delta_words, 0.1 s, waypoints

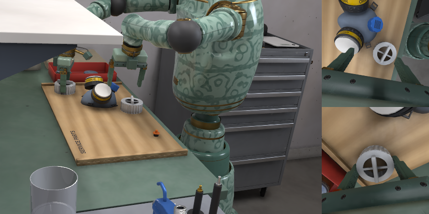R -308 537 1544, -1 100 1, 5 1 -100, 78. L -75 457 1413, -10 97 20, 94 3 34, 97. Base. Camera 570, 4 35 93, 99 -11 0

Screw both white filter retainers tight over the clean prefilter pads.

R right 0 tipaway 0 close 13 L right 11 down 5 away 6 tipnear 3 ccw 11 tipright 3 B500500500
